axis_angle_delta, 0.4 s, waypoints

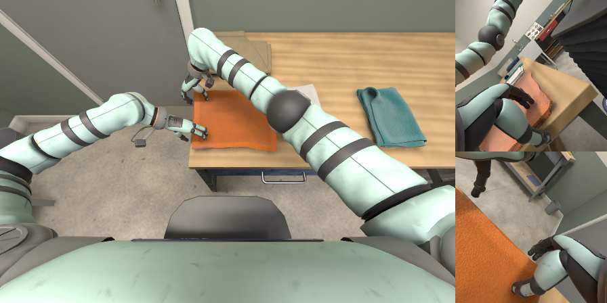R 557 115 814, 0 -24 -97, 0 97 -24, 53, tips 13 7 105, 18 72 106, 3 72 105. L 392 114 815, 0 -25 -97, -1 97 -25, 54, tips 13 -6 105, 18 -73 106, 3 -73 105. Base. Head 0 57. Camera 157 2 1284, 37 0 -93, 0 -100 0

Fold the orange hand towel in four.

right position: 0.1 0.0 -0.2; rotation: 0.98 0.18 -0.04 0.4; gripper: 5.4; thumb: 0.0 0.0 0.0; index: 0.0 0.0 0.0; middle: 0.0 0.0 0.0
left position: 0.0 0.1 -0.2; gripper: 5.5; thumb: 0.0 0.0 0.0; index: 0.0 0.1 0.0; middle: 0.0 0.0 0.0
base: 0.0 0.0 0.0
head: -0.2 -0.1
